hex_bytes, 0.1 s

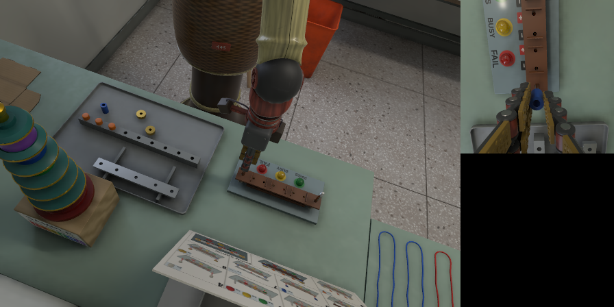R 124 626 372, 0 100 1, -33 1 -95, 15. Base. Camera 743, 11 84 53, 99 -13 0

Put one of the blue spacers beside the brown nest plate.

7FD7FE81B800800800FF2800800800
